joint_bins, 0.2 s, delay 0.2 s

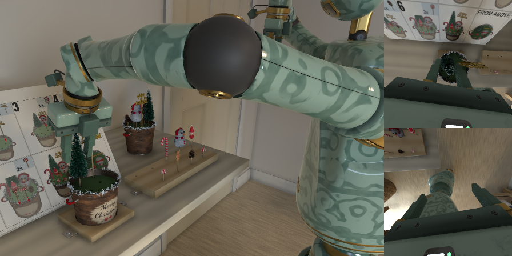R joints 131 56 -70 132 -98 140 -137, 278 -222 1172, 0 0 -100, -17 -99 0, 110. L joints 125 43 -122 79 130 -72 20, 629 292 1006, 27 -15 -95, -49 -87 0, 36. Torso joints 279. Camera 240 799 1289, 25 -91 -34, -96 -29 5

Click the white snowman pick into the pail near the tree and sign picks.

128 128 128 128 128 128 128 255 132 130 128 131 130 124 130 99 128
